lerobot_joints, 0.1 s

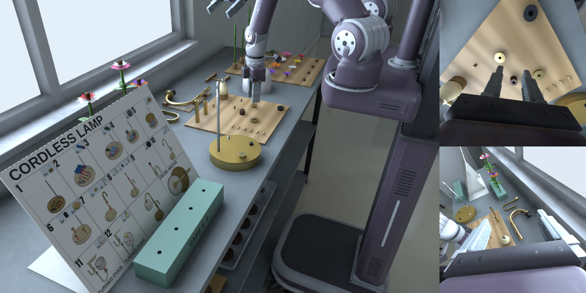R joints 16 27 56 29 -116 -77 -107, 606 -146 1122, 30 82 -49, 94 -34 -1, 94. L joints -30 48 8 105 -1 20 70, 399 -6 870, -1 1 -100, -63 77 2, 39. Torso joints 749. Base. Camera -8 1106 1421, 37 -75 -55, -90 -44 0
{"right_j1.pos": 16.3, "right_j2.pos": 26.6, "right_j3.pos": 56.0, "right_j4.pos": 29.1, "right_j5.pos": -116.4, "right_j6.pos": -76.7, "right_j7.pos": -107.3, "right_grip.pos": 100, "left_j1.pos": -30.1, "left_j2.pos": 48.2, "left_j3.pos": 7.7, "left_j4.pos": 104.7, "left_j5.pos": -1.0, "left_j6.pos": 20.2, "left_j7.pos": 70.3, "left_grip.pos": 41, "t1.pos": 748.9, "forward.pos": 0.0, "left.pos": 0.0, "turn_left.pos": 0.0}

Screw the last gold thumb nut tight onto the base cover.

{"right_j1.pos": 16.3, "right_j2.pos": 26.6, "right_j3.pos": 56.0, "right_j4.pos": 29.1, "right_j5.pos": -116.3, "right_j6.pos": -76.7, "right_j7.pos": -107.3, "right_grip.pos": 100, "left_j1.pos": -33.0, "left_j2.pos": 52.1, "left_j3.pos": 6.5, "left_j4.pos": 99.1, "left_j5.pos": 0.0, "left_j6.pos": 22.8, "left_j7.pos": 78.7, "left_grip.pos": 41, "t1.pos": 748.9, "forward.pos": 0.1, "left.pos": 0.0, "turn_left.pos": 0.0}
